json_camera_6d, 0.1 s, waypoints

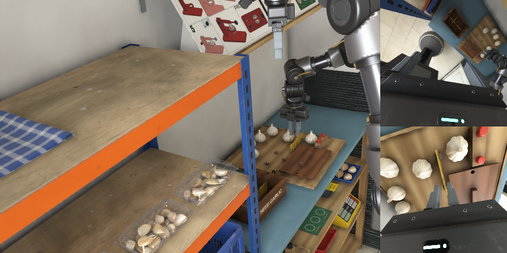R 451 27 1772, 13 88 45, 81 17 -56, 18. L 241 -217 1128, 12 88 45, 17 -47 87, 110. Base. Camera 1811, -12 -88 -45
{"right": {"position": [0.451, 0.027, 1.772], "rotation": [0.570, -0.436, 0.696, 0.811, 0.166, -0.561], "gripper": 0.018}, "left": {"position": [0.241, -0.217, 1.128], "rotation": [-0.978, 0.032, 0.206, 0.167, -0.468, 0.867], "gripper": 0.110}, "base": [0.000, 0.000, 0.000]}

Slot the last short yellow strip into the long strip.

{"right": {"position": [0.456, 0.062, 1.789], "rotation": [0.570, -0.436, 0.696, 0.811, 0.166, -0.561], "gripper": 0.018}, "left": {"position": [0.241, -0.217, 1.128], "rotation": [-0.978, 0.030, 0.205, 0.168, -0.468, 0.868], "gripper": 0.110}, "base": [0.000, 0.000, 0.000]}
